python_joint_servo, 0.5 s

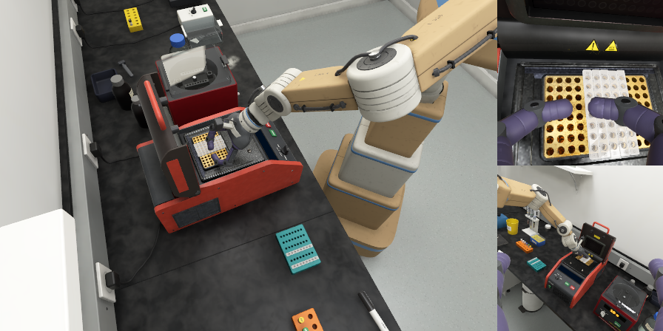R joints 127 74 -92 144 -16 17 -160, 260 -86 685, 19 96 -19, 97 -15 20, 126, tips 0 -74 146, 0 74 147. L joints 66 63 -102 82 -23 -38 -125, 492 560 198, 57 38 -73, 70 -68 20, 12, tips 0 15 130, 0 -14 130. Torso joints 752. Camera 202 936 878, 23 -48 -85, -91 -42 -1
right.servo_j([2.221, 1.300, -1.598, 2.516, -0.275, 0.303, -2.791])
right.gripper.move(0.126)
right.move_thumb(0.000, -0.074, 0.146)
right.move_index(0.000, 0.074, 0.147)
left.servo_j([1.146, 1.096, -1.778, 1.435, -0.393, -0.667, -2.173])
left.gripper.move(0.012)
left.move_thumb(0.000, 0.015, 0.130)
left.move_index(0.000, -0.014, 0.130)
torso.move(0.752)

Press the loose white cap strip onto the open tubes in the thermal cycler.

right.servo_j([2.220, 1.297, -1.599, 2.513, -0.274, 0.303, -2.793])
left.servo_j([1.127, 1.076, -1.786, 1.405, -0.368, -0.659, -2.178])
left.move_thumb(0.000, 0.015, 0.131)
